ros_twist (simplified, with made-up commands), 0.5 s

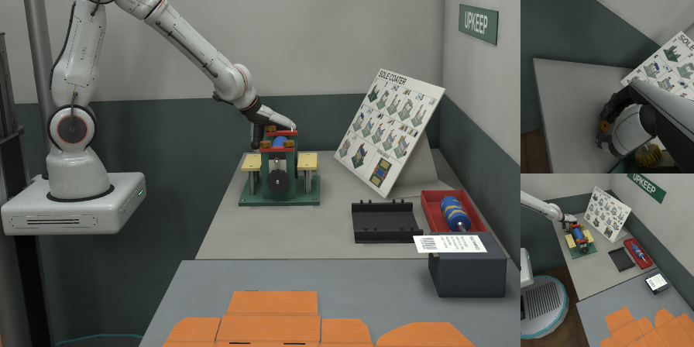R 545 245 22, 0 0 -100, 78 62 0, 35, tips 21 38 176, 34 95 178, 9 94 178, -14 57 94, -30 56 85. Base. Camera 669 -1569 532, -9 96 -28, 100 8 -5

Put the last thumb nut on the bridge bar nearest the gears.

twist: {linear: {x: 0.000, y: 0.000, z: 0.000}, angular: {x: 0.00, y: 0.00, z: 0.00}}
gripper: {position: 0.005}
thumb: {thumb_x: -0.001, thumb_y: 0.016, thumb_z: 0.000}
index: {index_x: 0.000, index_y: -0.024, index_z: 0.000}
middle: {middle_x: 0.000, middle_y: -0.018, middle_z: -0.002}
ring: {ring_x: 0.000, ring_y: 0.000, ring_z: 0.000}
little: {little_x: 0.000, little_y: 0.000, little_z: 0.000}
cmd_vel: {linear: {x: 0.000, y: 0.000}, angular: {z: 0.000}}
